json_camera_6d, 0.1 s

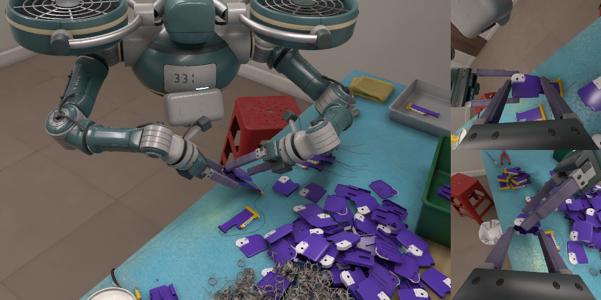R 3 62 1098, 62 35 70, 48 54 -69, 54. L 39 44 1109, -71 30 64, 70 19 69, 64. Camera 779, 5 -80 -59
{"right": {"position": [0.003, 0.062, 1.098], "rotation": [0.622, -0.765, -0.168, 0.479, 0.541, -0.691], "gripper": 0.054}, "left": {"position": [0.039, 0.044, 1.109], "rotation": [-0.088, -0.935, 0.343, 0.703, 0.186, 0.687], "gripper": 0.064}}

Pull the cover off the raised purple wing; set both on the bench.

{"right": {"position": [0.003, 0.062, 1.098], "rotation": [0.622, -0.765, -0.168, 0.479, 0.542, -0.691], "gripper": 0.044}, "left": {"position": [0.045, 0.038, 1.109], "rotation": [-0.087, -0.936, 0.342, 0.703, 0.185, 0.687], "gripper": 0.054}}
